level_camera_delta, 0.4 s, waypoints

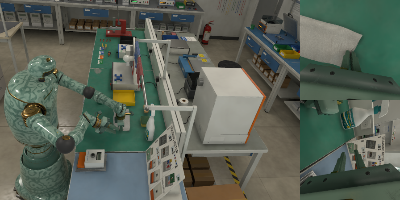R -117 1137 1214, 86 50 11, 49 -87 4, 27. L -94 1291 1406, 5 99 11, 12 10 -99, 6. Base. Camera 2107, 6 58 81, 100 -9 0

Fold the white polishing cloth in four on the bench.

R501500500500500500500 L500502504500500500499 B500500500
